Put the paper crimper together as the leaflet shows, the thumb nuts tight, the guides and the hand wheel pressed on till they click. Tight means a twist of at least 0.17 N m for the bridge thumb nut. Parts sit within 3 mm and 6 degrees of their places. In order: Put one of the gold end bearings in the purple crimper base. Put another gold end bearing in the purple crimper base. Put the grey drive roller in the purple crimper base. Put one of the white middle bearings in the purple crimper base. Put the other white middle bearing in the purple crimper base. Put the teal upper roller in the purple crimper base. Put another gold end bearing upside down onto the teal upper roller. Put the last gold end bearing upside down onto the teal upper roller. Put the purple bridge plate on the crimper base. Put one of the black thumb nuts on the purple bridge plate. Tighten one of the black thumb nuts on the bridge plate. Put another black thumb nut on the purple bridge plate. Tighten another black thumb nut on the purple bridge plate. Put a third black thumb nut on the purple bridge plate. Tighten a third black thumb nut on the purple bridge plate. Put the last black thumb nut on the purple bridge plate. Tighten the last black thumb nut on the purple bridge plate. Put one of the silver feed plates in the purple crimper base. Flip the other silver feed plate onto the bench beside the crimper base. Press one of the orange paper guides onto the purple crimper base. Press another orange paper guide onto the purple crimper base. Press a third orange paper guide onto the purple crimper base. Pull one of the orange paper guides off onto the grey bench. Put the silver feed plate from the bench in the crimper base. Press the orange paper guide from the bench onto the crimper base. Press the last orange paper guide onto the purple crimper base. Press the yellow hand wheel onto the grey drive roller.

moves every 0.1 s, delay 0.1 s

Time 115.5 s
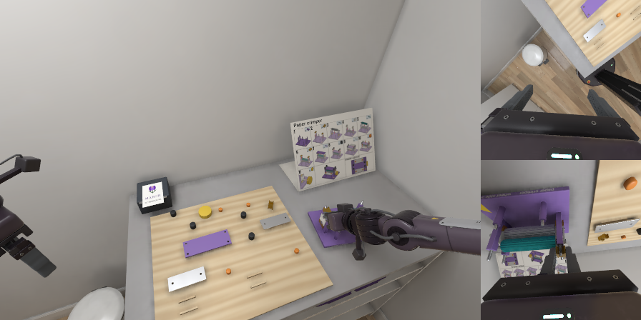C540 R576659370490571570401501485019e621558278 L403600302500600500589499455110e385513232

R499502497
hold
R500502498
hold
hold
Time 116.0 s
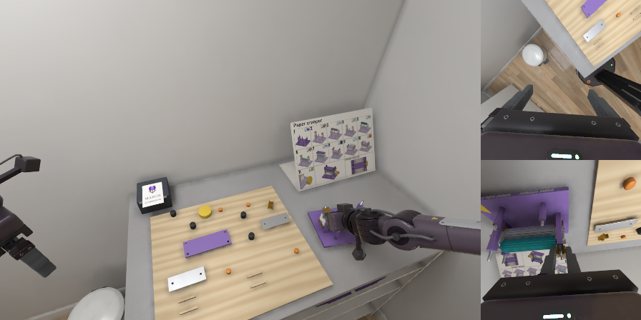C540 R576659370490571570401501485019e621558279 L403600302500600500589499455110e385513232

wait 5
R499502498
hold
R499502497
hold
R500502497
hold
hold
R501502497
hold
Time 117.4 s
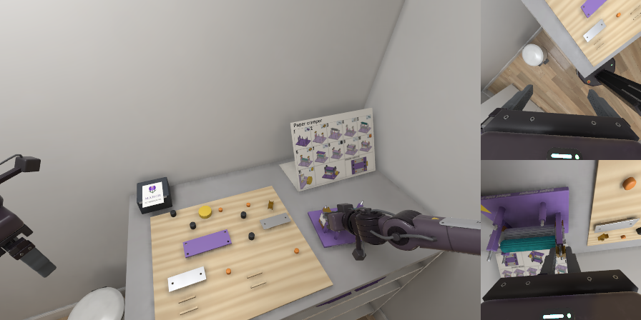C540 R576659370490571570401501485019e621558278 L403600302500600500589499455110e385513232

hold
R501502498
hold
hold
R500502498
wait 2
R500502497
R500501497
R501501496
hold
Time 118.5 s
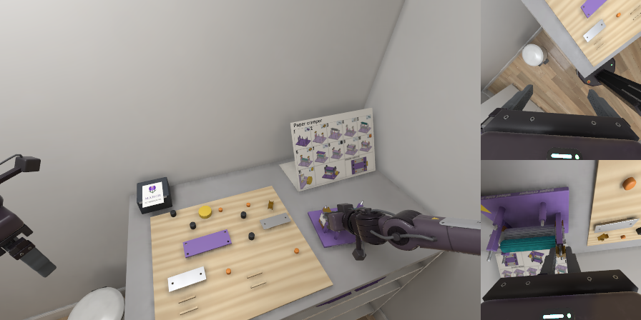C540 R576659370490571570401501485019e621558278 L403600302500600500589499455110e385512232

R500501497
R499500497
R499499498
hold
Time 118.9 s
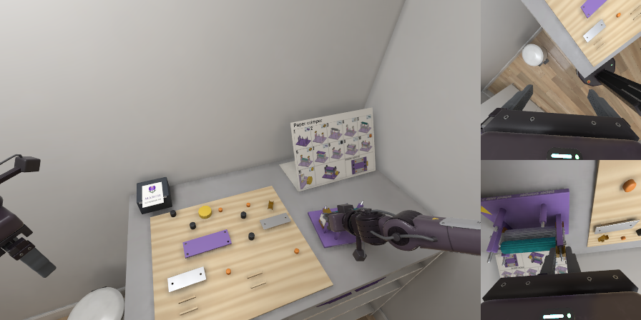C540 R576660369490572569401501485019e621558278 L403600302500600500589499455110e384512231

R500499498
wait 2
R499501498
R499503498
R499505498
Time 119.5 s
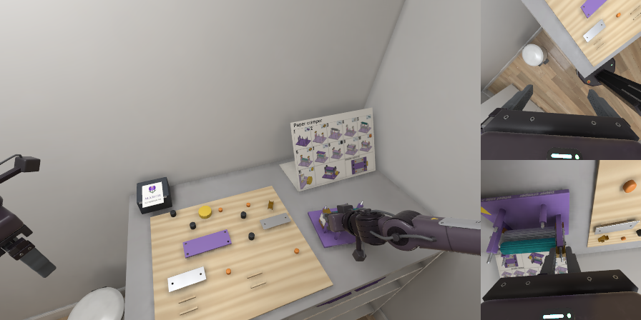C540 R576660369490572569401501485019e621558278 L403600302500600500589499455110e384512231

R499505498
R499503498
hold
hold
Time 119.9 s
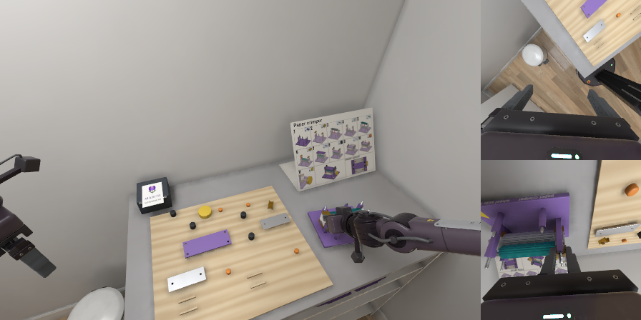C540 R576662369490572569401501485019e620559280 L403600302500600500589499455110e384512231

R500499498500500500510
hold
hold
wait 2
R499499499
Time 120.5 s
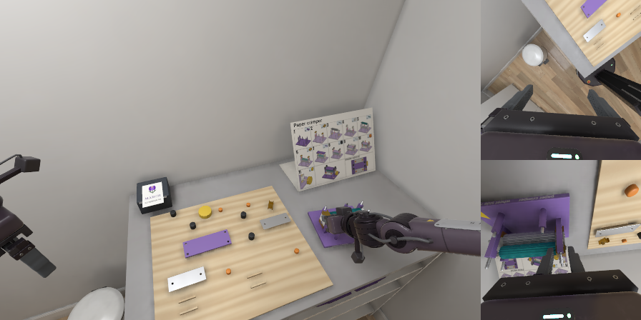C540 R576663369490572569401501485029e620559280 L403600302500600500589499455110e385512231

R499496500
R499484499
R499471499500501500500
R497463501498504501500
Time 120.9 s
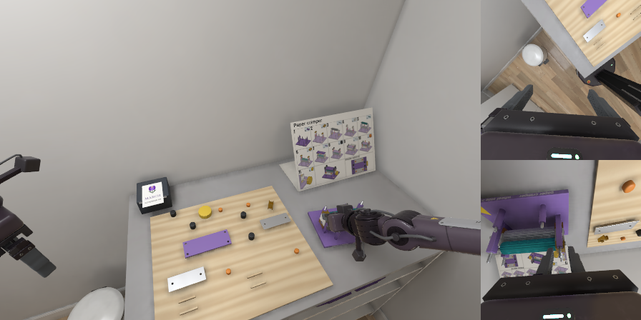C540 R576658369490572569401501485029e621558278 L403600302500600500589499455110e384512231

R494463502496510503500
R492476504492519505500
R491492505489526506500
R489499507488530507500
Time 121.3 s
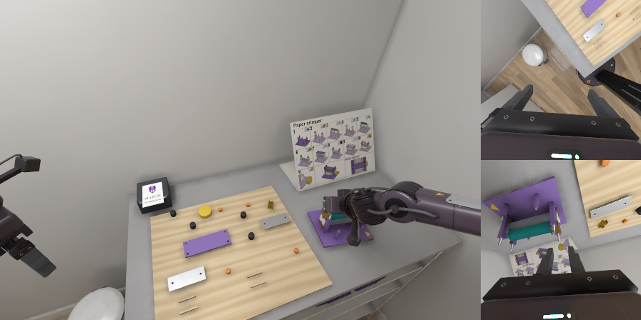C539 R573646371500577563400494506029e622557276 L403600302500600500589500455110e384513232

R488500506488531507500
R488500505488531507500
R487501503487532507500
R486502502487532507500
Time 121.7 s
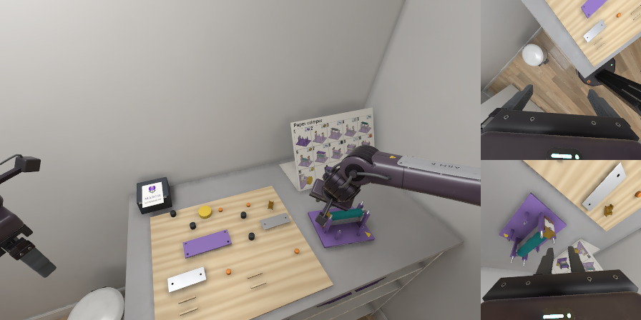C540 R569647373515588544415489551029e613556294 L403600302500600499589499455110e385512231

R484503503488531507503
R483504504488530507500
R482504505488530508500
R482505505492530509500
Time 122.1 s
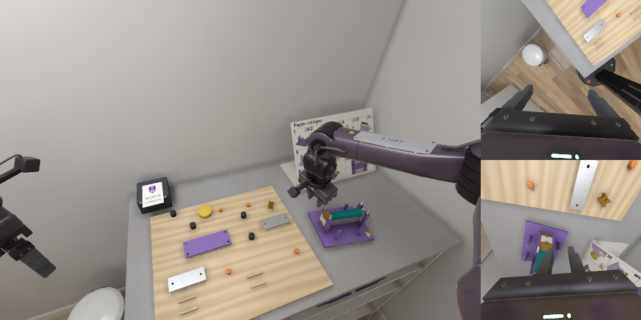C540 R562648376520596518449494586029e598557310 L404600302500600500589500455110e385512231

R483506506497530510500
R485506507504529511500
R485505508509529512500
R486505508511529512500
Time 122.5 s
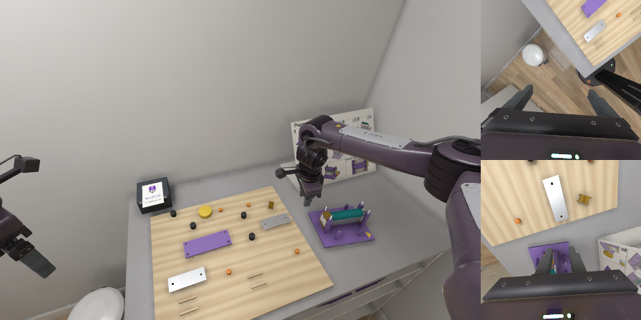C540 R555651379510599511493490599032e590560315 L404600302500600500589499455110e385512230

R486505509511529512500
R485506510511530512500e505507496
R485507511511529512500e503507497
R485507511511529511500
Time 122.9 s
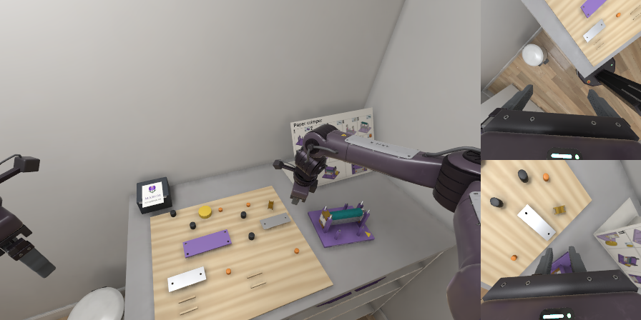C540 R548654384500597525539477589032e593564313 L403599302500600500589499455110e385512231

R485507510511529511500
R485507510511529512500
R486508510511529512500
R486508511512530512500
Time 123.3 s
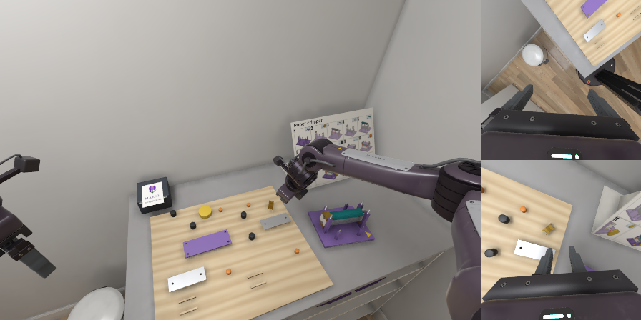C540 R542658389498591541577475558032e594568311 L404600302500600500589499455110e385512231

R486507511512530512500
R486507510511529512500e486514505
R487508510511529512500e483514506
R488508509511529512500
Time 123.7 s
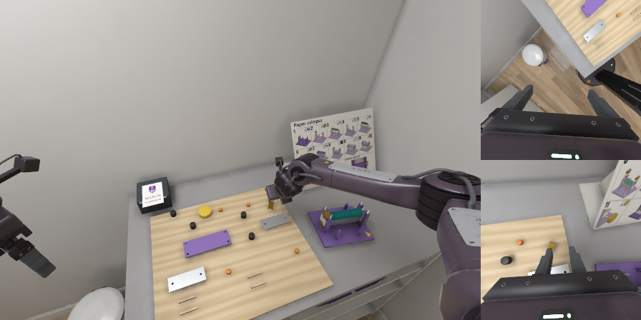C540 R536662394505583555598485514032e591575312 L404600302500600500589499455110e385512231

R489509507510527511500
R492513505507519507500
R496516502504510503500
R499511501
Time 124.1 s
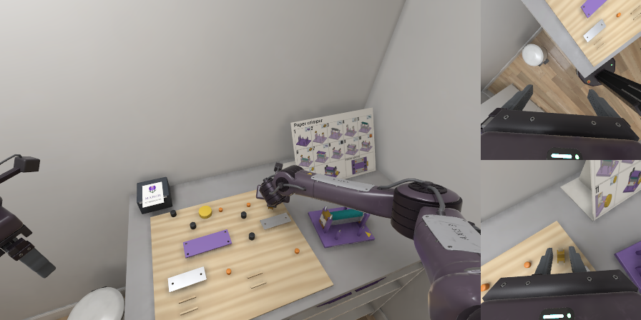C540 R532667398515577562598499479032e583582313 L404600302500600500589499455110e385512231

R500503499501500501500
hold
hold
R500510499
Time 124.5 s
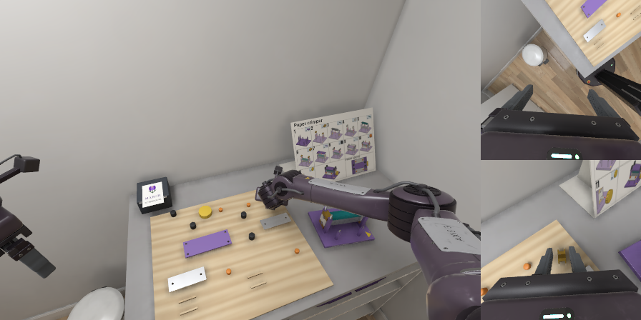C540 R531669398514576563597500477032e582584313 L404600302500600500589499455110e385512231

R500520500500499499500
R500524499
R500521499
R500511498
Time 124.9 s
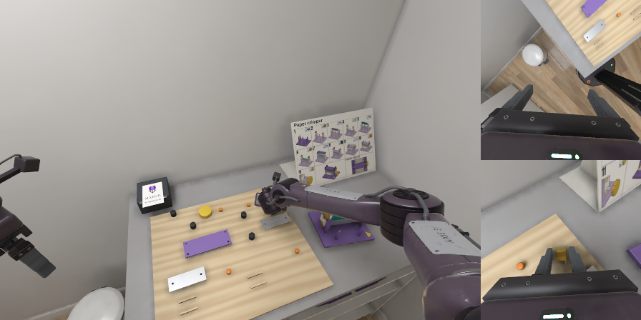C540 R531678398515576563598499478032e579587313 L404600302500600500589499455110e385512231

R500502498
hold
R501499499500500500479
hold
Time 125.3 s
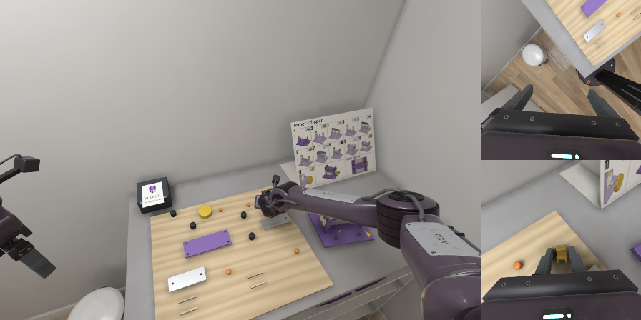C540 R531680398515576563598499478032e578588313 L404600302500600500589499455110e385512231

hold
hold
hold
R500499498
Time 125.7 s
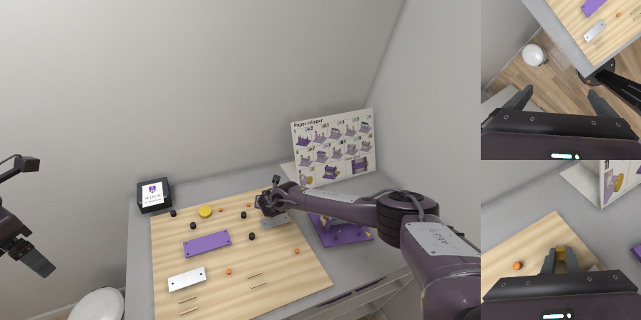C540 R531680398515576563598499478019e578588313 L404600302500600500589499455110e385512231

Re496498503
hold
hold
hold
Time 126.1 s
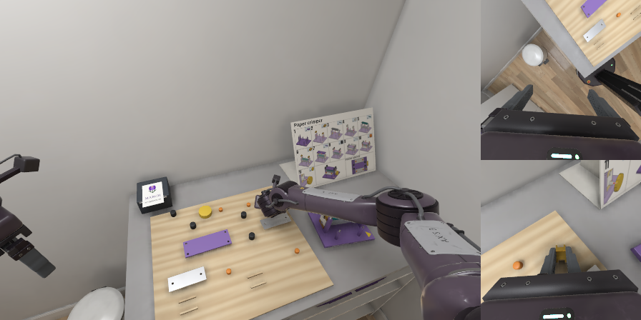C540 R531680398515576563598499478019e578587313 L404599302500600500589499455110e385512231

hold
hold
R501499499
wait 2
R501491499
R501481499
R501472500
R500468499
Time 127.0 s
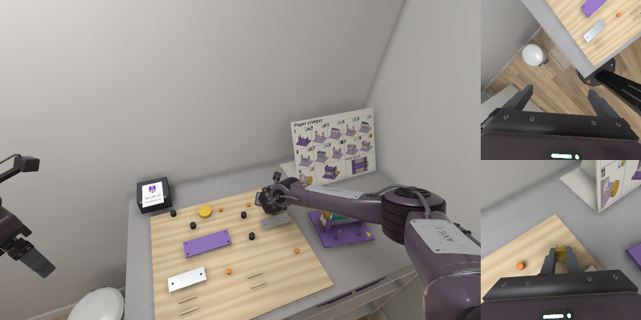C540 R531674398514576563598499478019e579586313 L404599302500600500589499455110e385512231

R501472499
R500480499
R500490500
hold
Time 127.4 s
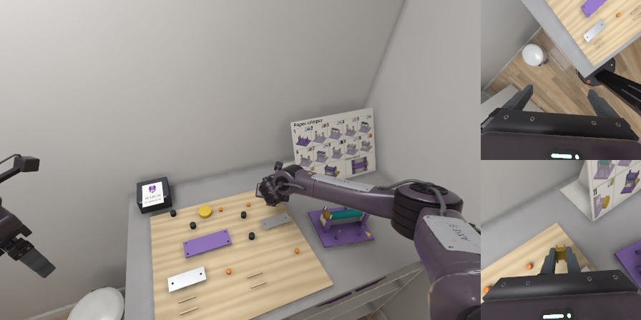C540 R531664398514576563598499478019e583583313 L404599302500600500589499455110e385512231

hold
R500499498
B500500501
B499496508
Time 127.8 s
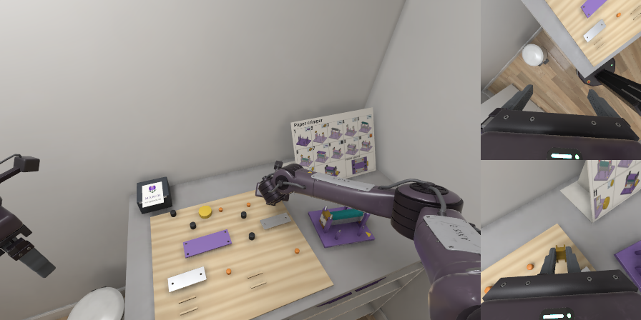C540 R531664398515576563598499478019e583583313 L404599302500600500589499455110e385512231

B497488520
B495479534
B494471547
B493465558
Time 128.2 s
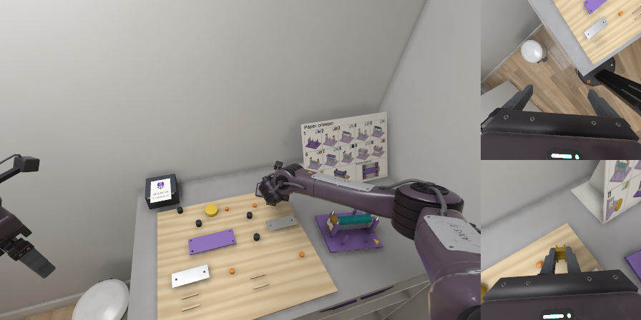C540 R532664398515576563598499478019e585583311 L404600302501600500589499455110e385512233

B492460565
B492457570
B492457572
B492458571
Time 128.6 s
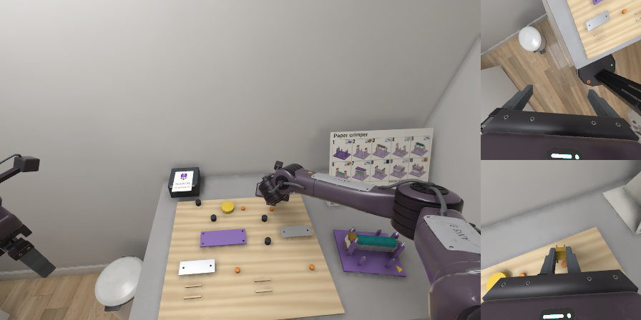C540 R531664398515576563598499478019e583583311 L404599302500600500589499455110e383512234

B492460566
B493465559
B494471549
B495478537
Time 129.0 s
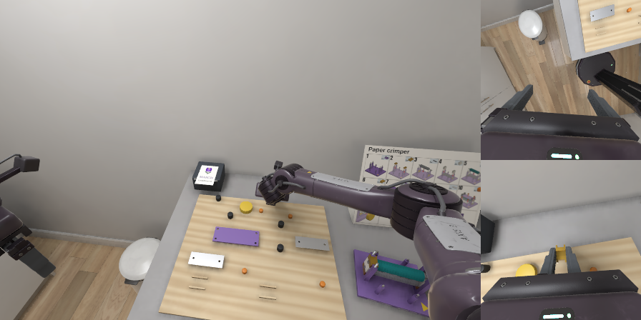C540 R531664398515576563598499478019e583583312 L403599302500600500589500455110e383512233

B497486524
hold
hold
hold
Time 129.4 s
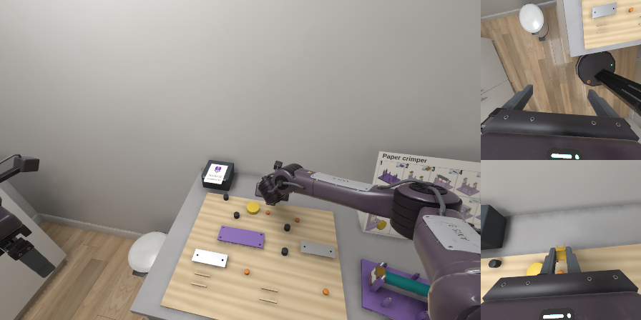C540 R531664398515576563598499478019e582583313 L403599302500600500589500455110e384512231

hold
hold
hold
hold
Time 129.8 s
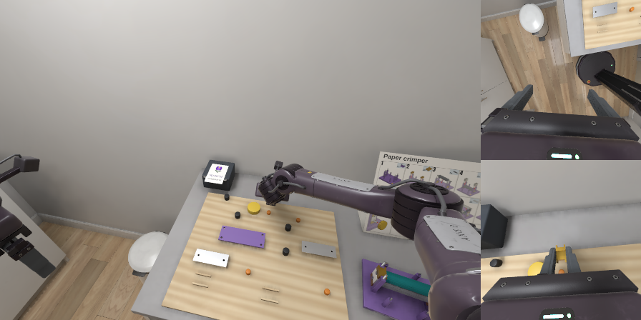C540 R531664398515576563598499478019e584583313 L404599302501600500589499455110e385512231

hold
hold
hold
R502493497499494497500
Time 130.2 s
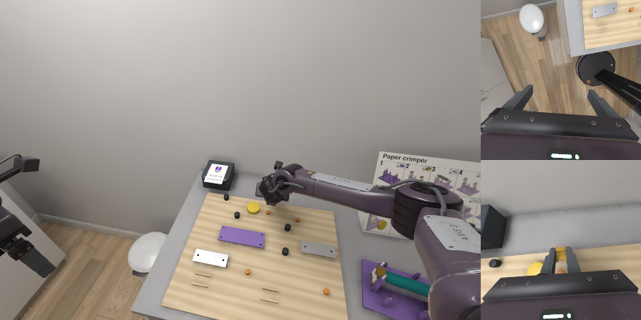C540 R531664398515576563598499478019e583583313 L404599302500600500589499455110e385512231

R505489496498487494500
R508491495497479490500
R509496494497473487500
R510499493496471486500
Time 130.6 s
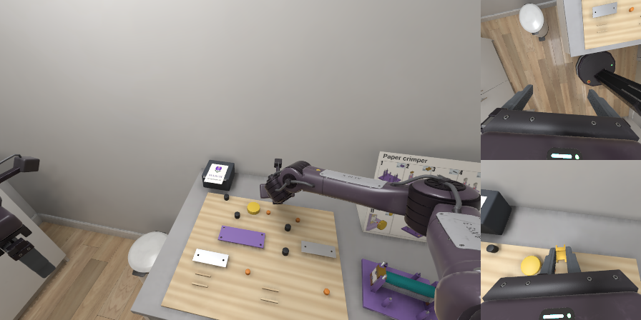C540 R533661397508577563599487503019e588579312 L404599302500600500589499455110e385512231

R510499493496470485500
R509499492496470485500e510485498
R509500492496470486500e508485499
R510499492496470486500
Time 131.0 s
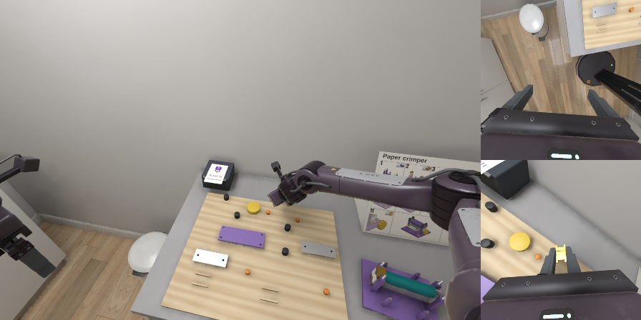C540 R538661394498580559582468546019e594573310 L404599302500600500589499455110e385512231

R511500491496470485500
R511500491496470485500
R510500492496470485500
R511500492495470485500
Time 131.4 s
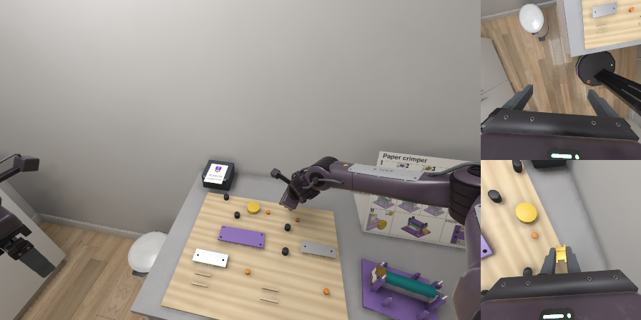C540 R542662390491585551544457579019e598567308 L404599302500600500589499455110e385512231

R511499491495470485500
R511499492496470485500
R511500491496470485500e495492505
R511500491496470485500e494490506
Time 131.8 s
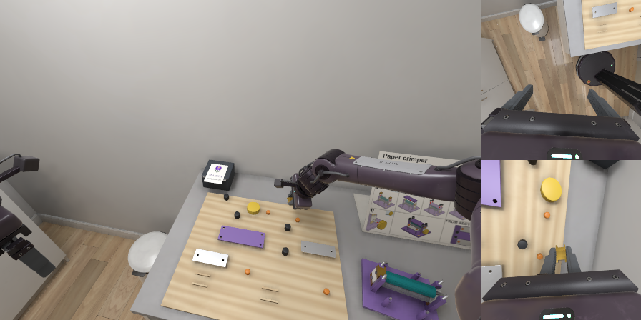C540 R547662387490591540494459591019e599564308 L403599302500600500589499455110e385512231

R511499492496470485500
R511499492496470485500
R512499492496470485500
R512500492496470485500
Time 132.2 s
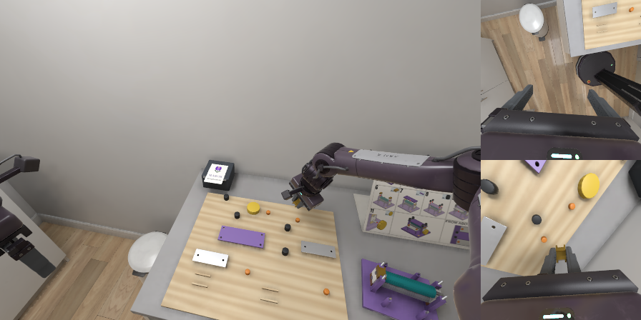C540 R552663384494595531446471579019e597561310 L404599302500600500589499455110e385512231

R511499492496470486500
R511499493496470486500
R512499493497470486500e491491507
R511498494501470491500
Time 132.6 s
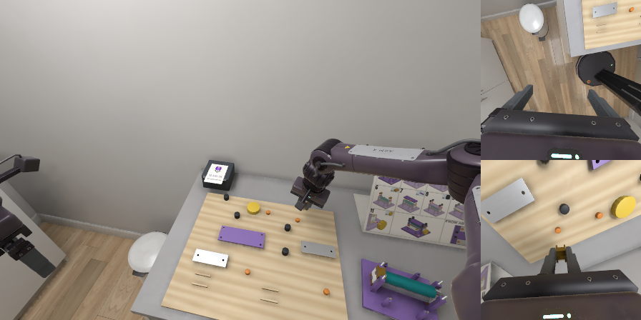C540 R557663381503597524412491546019e595558312 L404599302500600500589499455110e385512231

R510498494505470498500
R510499493508469504500
R510498493509468507500e531505471 Le500500504
R509497493510468508500
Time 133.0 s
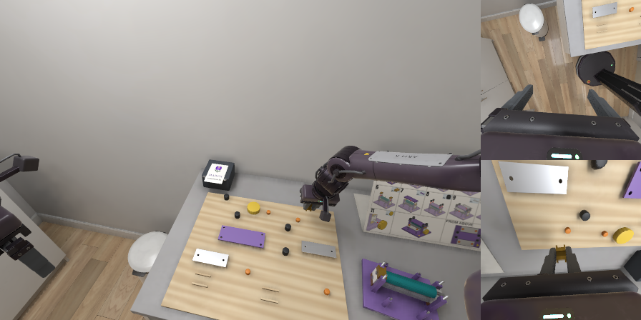C540 R562662379492595531400491501019e602555306 L404599302501600500589499455110e385512230

R508498494510469508500
R506498494510468508500
R506498493509470507500
R504498495506482505500
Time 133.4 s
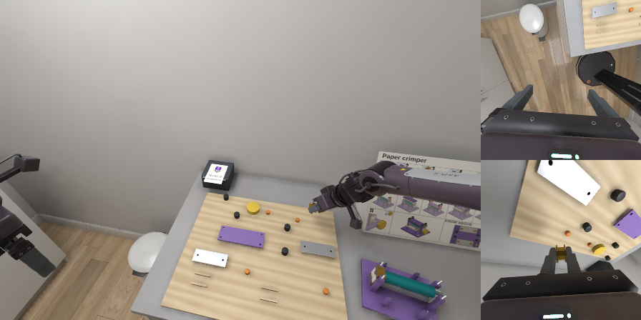C540 R565662377465587534413483453019e612557296 L403599302500600500589500455110e384513231

hold
hold
R499498498
R500498498501497500500
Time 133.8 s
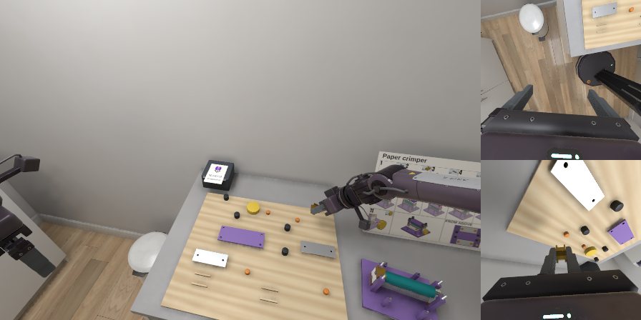C540 R566662376459585533419483444019e613558293 L403599302500600500589499455110e384513231

R502498496504486503500
R505498493507475506500
R507499491509470507500
R506499491510468508500
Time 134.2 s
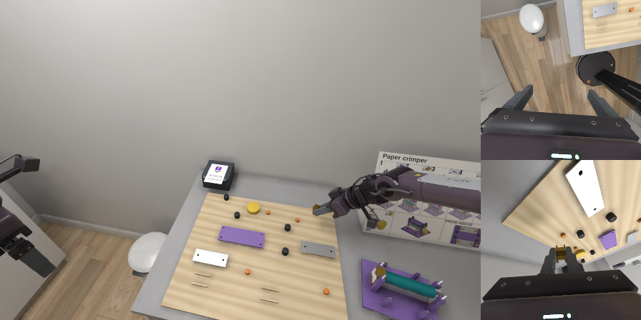C540 R567662374446580527438483424019e613558293 L403599302500600500589499455110e384513231

R505500491510468508500e487511516
R505501491509469507500e483514520
R504503490509469507500
R504505491509470508500
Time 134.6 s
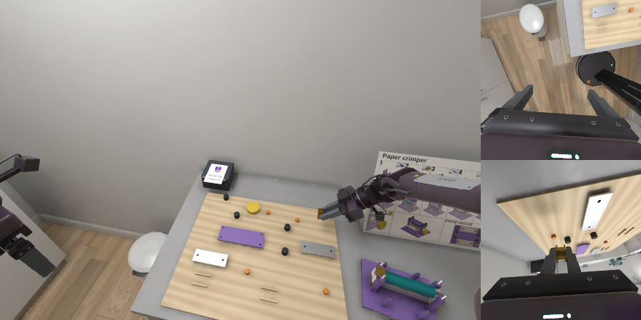C540 R570662371429570507482492402019e609562299 L403599302500600500589500455110e384513231

R507519491507478506500
R509532491504487503500
R506534493502494501500
R502529496
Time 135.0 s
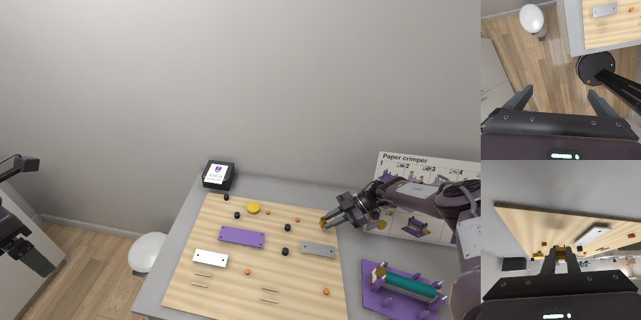C540 R573673368424565491512500401019e598574307 L403599302500600500589499455110e384513231

R500517497
R499506498500501500514
hold
hold
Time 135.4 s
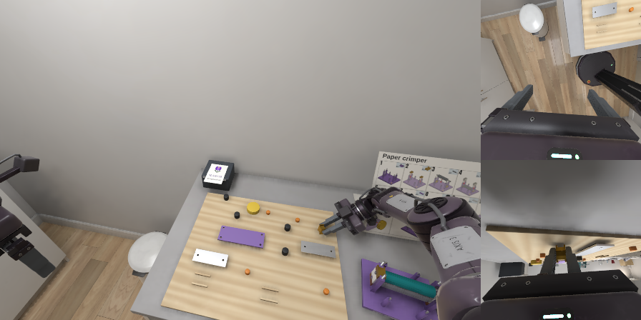C540 R574679368424564491512501401019e591586307 L403599302500600500589499455110e384513231

hold
hold
hold
R499497498500500498500
